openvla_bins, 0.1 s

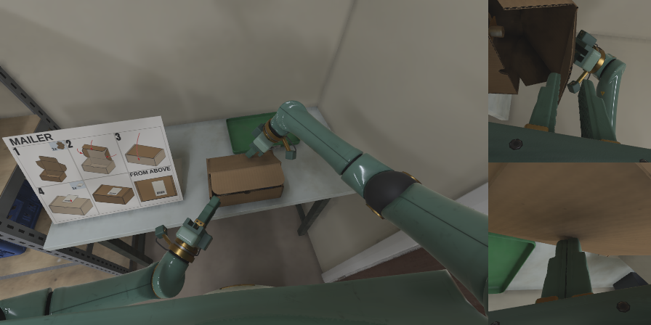R 20 -30 715, -50 44 74, -50 56 -67, 0. L -78 109 575, 50 -76 42, 4 -46 -89, 20. Base. Camera 693, 0 -59 -81

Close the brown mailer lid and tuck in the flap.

128 128 128 128 128 128 11 134 120 123 120 128 126 47 128 128 128
